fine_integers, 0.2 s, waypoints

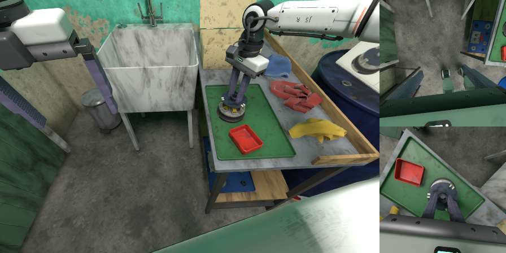R 542 -317 95, 0 0 -100, 96 29 0, 31. L 419 135 259, 0 0 -100, 0 -100 0, 128. Camera 143 -21 489, 60 -18 -78, -28 -96 0
54239,-31747,9507,-18740,-25188,-52,3148,41891,13501,25856,31402,-7,-8,12800

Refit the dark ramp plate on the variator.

54239,-31748,8907,-18733,-25195,-52,1987,41875,13507,25862,31401,-14,-5,12800
